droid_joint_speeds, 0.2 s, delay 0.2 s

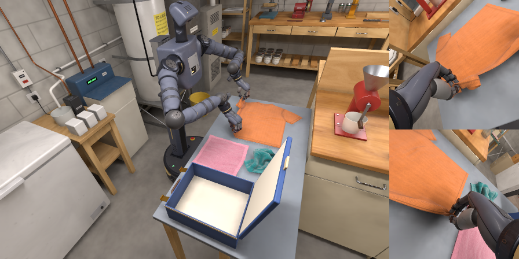R joints 55 54 -79 125 33 -78 74, 452 -181 51, -11 0 -99, 99 -1 -11, 2, tips 15 41 123, 21 57 125, 4 59 125, -13 54 121, -28 56 109. L joints 55 44 -77 132 33 -93 80, 415 118 86, -11 0 -99, -99 1 11, 1, tips 16 -41 123, 21 -57 125, 4 -57 125, -12 -54 121, -27 -55 109. Torso joints 699. Base. Camera 712 -1103 854, -39 66 -64, 89 44 -9

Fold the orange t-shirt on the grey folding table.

[0.12, -0.10, 0.06, -0.25, 0.37, -0.04, -0.22, 0.99, 0.000, 0.000, 0.000, 0.000, 0.000, 0.000, 0.000, 0.000, 0.000, 0.000, 0.000, 0.000, 0.000, 0.000, 0.000, 0.16, -0.11, 0.15, -0.39, 0.41, 0.02, -0.28, 1.00, 0.000, 0.000, 0.000, 0.000, 0.000, 0.000, 0.000, 0.000, 0.000, 0.000, 0.000, 0.000, 0.000, 0.000, 0.000, -0.001, 0.000, 0.000, 0.00]
